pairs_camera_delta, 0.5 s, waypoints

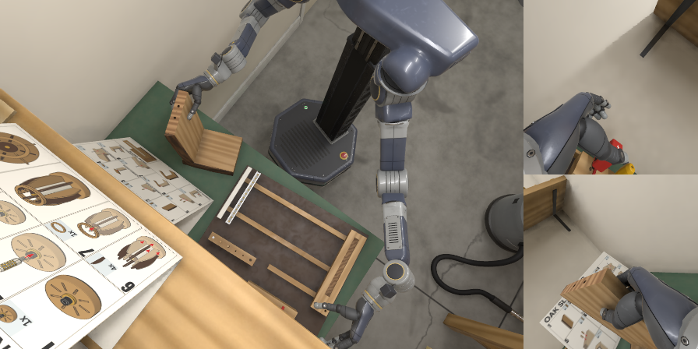R -248 -190 1066, -22 97 1, -97 -22 5, 22, tips 15 27 124, 21 64 126, 4 64 125, -12 64 122, -27 64 109. L 151 389 858, -96 13 23, -6 -96 28, 79, tips 15 5 124, 20 -100 125, 3 -79 121, -13 -86 121, -28 -92 108. Base. Camera 2103, 0 -24 -97

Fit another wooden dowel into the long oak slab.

R: position x=+1 y=+1 z=+0 rotation rx=-0.1 ry=+0.3 rz=+0.0 grip=-15 thumb thumb_x=+2 thumb_y=+28 thumb_z=-10 index index_x=-1 index_y=-17 index_z=-6 middle middle_x=+0 middle_y=-7 middle_z=-3 ring ring_x=+0 ring_y=-5 ring_z=-1 little little_x=+0 little_y=-2 little_z=+0 | L: position x=+0 y=+0 z=+0 grip=-8 thumb thumb_x=+0 thumb_y=+7 thumb_z=-1 index index_x=-5 index_y=-5 index_z=-1 middle middle_x=+3 middle_y=+36 middle_z=-46 ring ring_x=+2 ring_y=+46 ring_z=-50 little little_x=+6 little_y=+54 little_z=-46 | base forward=+0 left=+0 turn_left=+0.0
